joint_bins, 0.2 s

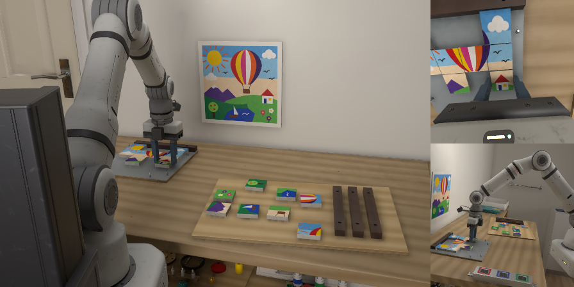R joints 3 41 92 0 47 11, 644 -34 29, 0 0 -100, -25 -97 0, 47. Torso joints 428. Base. Camera -669 -313 561, 94 9 -34, 8 -100 -4

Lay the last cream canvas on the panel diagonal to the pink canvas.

128 129 128 128 127 128 96 128 128 128 128
